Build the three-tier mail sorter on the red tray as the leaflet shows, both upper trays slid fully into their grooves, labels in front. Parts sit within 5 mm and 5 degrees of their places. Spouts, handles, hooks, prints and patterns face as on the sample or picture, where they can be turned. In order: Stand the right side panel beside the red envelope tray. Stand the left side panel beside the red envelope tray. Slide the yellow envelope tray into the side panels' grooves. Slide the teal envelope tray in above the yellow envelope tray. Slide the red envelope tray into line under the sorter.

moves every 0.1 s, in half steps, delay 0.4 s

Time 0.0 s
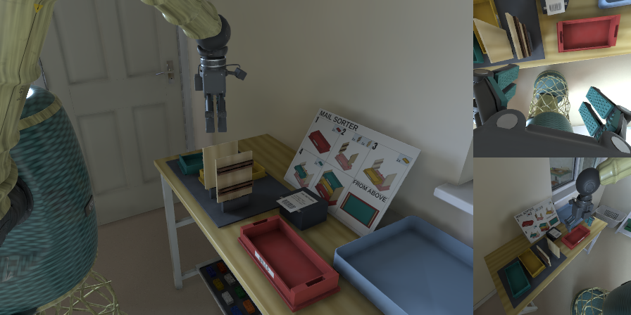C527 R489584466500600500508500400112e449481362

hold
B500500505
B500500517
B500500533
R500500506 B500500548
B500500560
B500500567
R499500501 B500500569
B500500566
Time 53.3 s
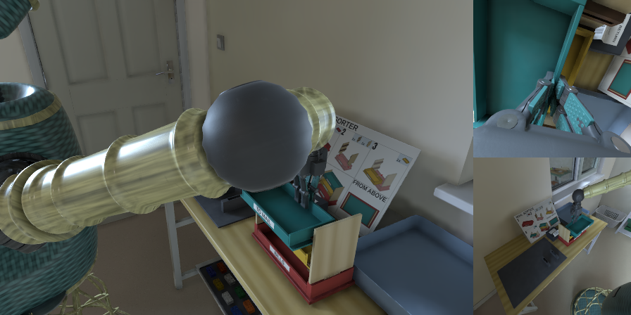C527 R547629443500600500589500545005e508536334

R529508514e509508510
R529508514503502495500
R529508514
R525508513
R519508510
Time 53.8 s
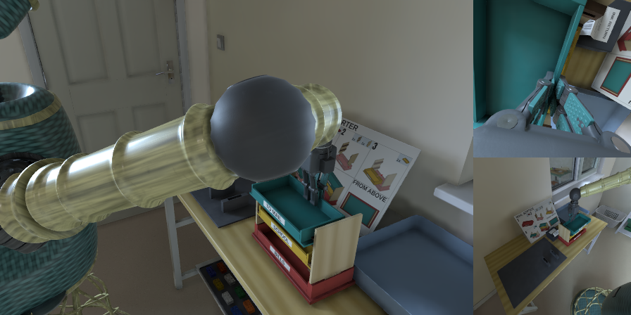C527 R554629446501600500589499546005e510536339

R512508508
hold
R505508503
hold
hold
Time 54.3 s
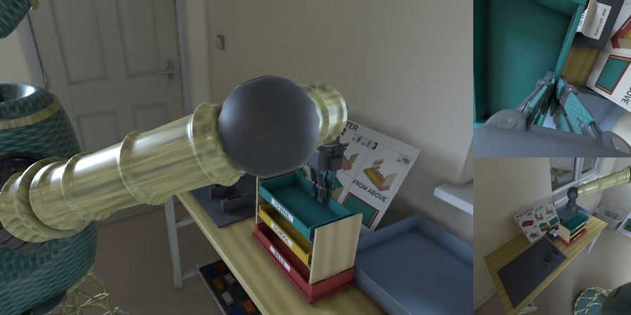C527 R559629448501600500589499546005e512537342

R501502499500502503500
R497496497497502508500
R492494494497502508500
R484494491
R474494489
R468496485e494504478
R465496485498498504500
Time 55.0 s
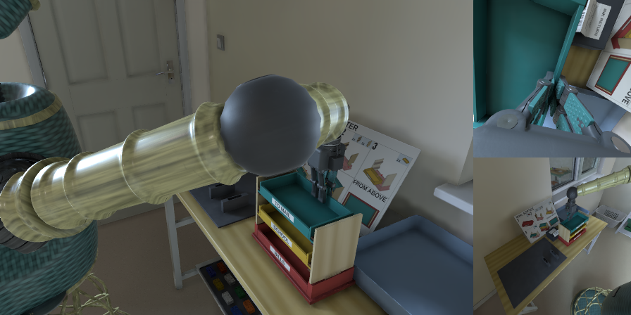C527 R559629449499600499589501545005e512537343

R468496485
R470496487
R474496489
R481496493
R488496495
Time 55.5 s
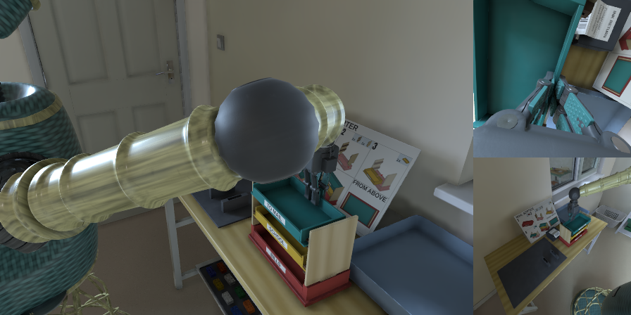C527 R553629445498600499589502545005e511536339

R493496498
hold
hold
hold
R501504501502500496500
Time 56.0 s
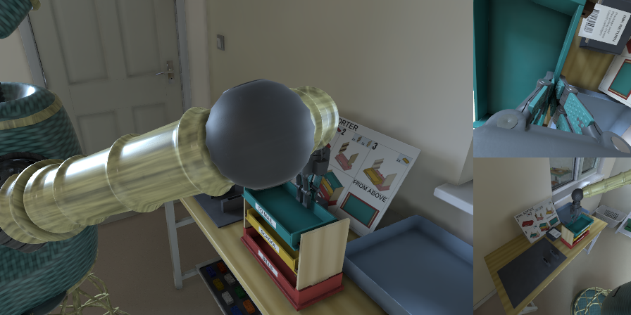C527 R548628442498600499589502545005e509536335

R503510503505500490500
R508510506505502490500
R516510509
R521510511e507510505
R516510509
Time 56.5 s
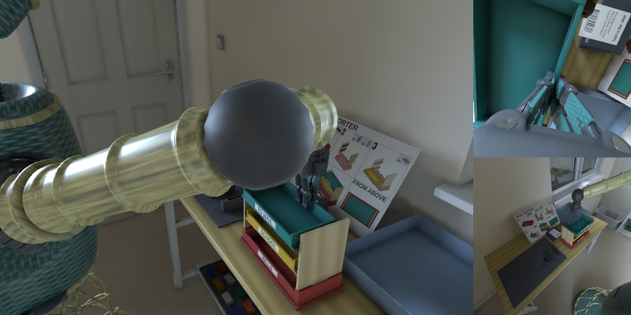C527 R548629442500600500589500546005e508535334

R510510505
R506510500
hold
hold
R504514502503500495500
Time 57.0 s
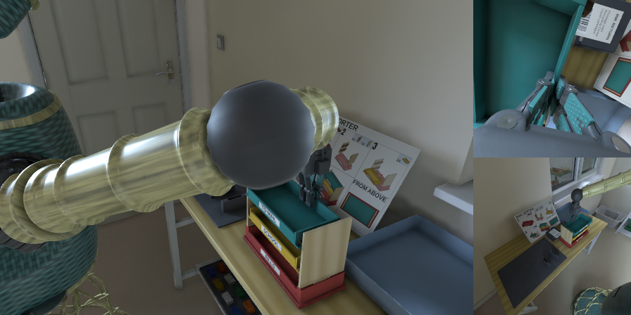C527 R550629444502600501589498545005e509536336

R504518502
R507518505
R510518505503500495500
R514518506
R517518507
R516518509
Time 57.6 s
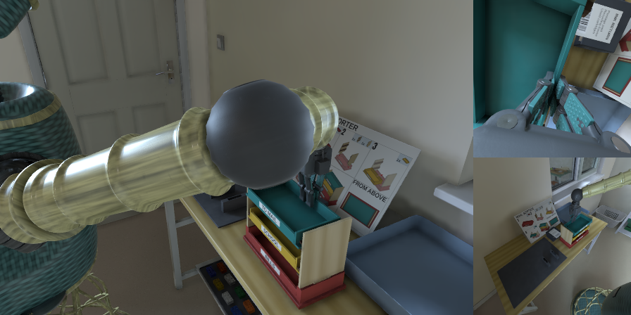C527 R550629444502600501589498545005e509536336

R515518508
hold
hold
hold
R505512503502500496500
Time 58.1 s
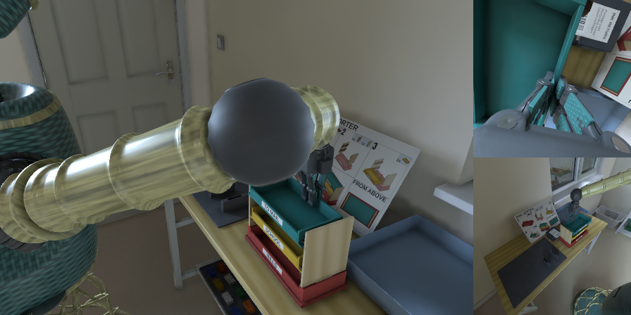C527 R552629445502600501589498545005e510536337

R504506504501500499500
R505504503501500499500
R505504503
R505504503
R508504503
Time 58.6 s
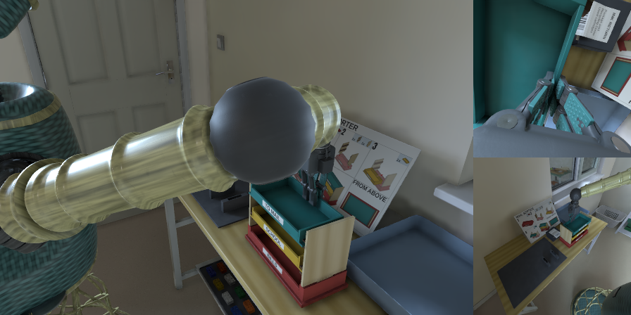C527 R553629445501600500589499545005e510536338

R508504503
hold
hold
R510506505
R515508508502500496500
